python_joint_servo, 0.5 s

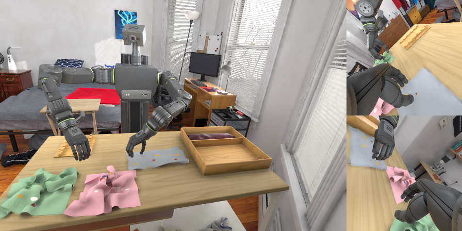R joints 101 49 -116 80 114 -35 -20, 629 -238 72, 5 5 -100, 77 64 7, 28, tips 13 19 104, 18 60 105, 3 60 105, -11 60 102, -23 62 92. L joints 76 10 -74 53 100 -69 -55, 602 -28 46, 0 0 -100, 0 100 0, 28, tips 13 -19 105, 18 -59 106, 4 -60 105, -11 -60 102, -23 -62 92. Torso joints 628. Base. Camera 1273 -71 499, -89 26 -37, 25 96 8
right.servo_j([1.767, 0.855, -2.026, 1.402, 1.993, -0.604, -0.353])
right.gripper.move(0.028)
right.move_thumb(0.013, 0.019, 0.104)
right.move_index(0.018, 0.060, 0.105)
right.move_middle(0.003, 0.060, 0.105)
right.move_ring(-0.011, 0.060, 0.102)
right.move_little(-0.023, 0.062, 0.092)
left.servo_j([1.331, 0.179, -1.293, 0.923, 1.751, -1.198, -0.954])
left.gripper.move(0.028)
left.move_thumb(0.013, -0.019, 0.105)
left.move_index(0.018, -0.059, 0.106)
left.move_middle(0.004, -0.060, 0.105)
left.move_ring(-0.011, -0.060, 0.102)
left.move_little(-0.023, -0.062, 0.092)
torso.move(0.628)
base.move(0.000, 0.000, 0.000)

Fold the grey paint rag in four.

right.servo_j([1.767, 0.856, -2.026, 1.403, 1.992, -0.604, -0.352])
right.move_thumb(0.012, 0.019, 0.104)
right.move_index(0.018, 0.059, 0.105)
right.move_middle(0.003, 0.059, 0.105)
right.move_little(-0.023, 0.061, 0.092)
left.servo_j([1.317, 0.169, -1.296, 0.912, 1.744, -1.184, -0.962])
left.gripper.move(0.031)
left.move_thumb(0.013, -0.017, 0.105)
left.move_index(0.018, -0.061, 0.106)
left.move_middle(0.003, -0.060, 0.105)
left.move_ring(-0.011, -0.061, 0.102)
left.move_little(-0.023, -0.064, 0.092)
